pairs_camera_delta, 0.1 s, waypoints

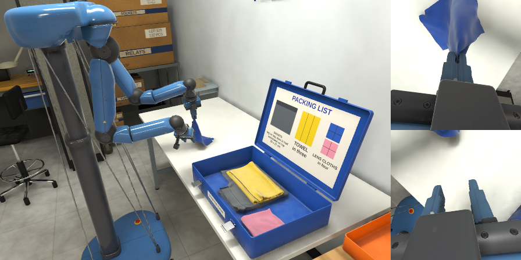R -32 52 1470, 26 37 89, 96 4 -29, 39. L -8 -82 1651, 11 78 61, -95 27 -17, 4. Base. Camera 850, -7 -90 -43

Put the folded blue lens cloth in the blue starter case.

R: position x=-8 y=-2 z=+23 rotation rx=+1.4 ry=+1.9 rz=+0.3 | L: position x=+0 y=-1 z=+1 rotation rx=+10.8 ry=+10.3 rz=+5.3 grip=-3 | base forward=+0 left=+0 turn_left=+0.0
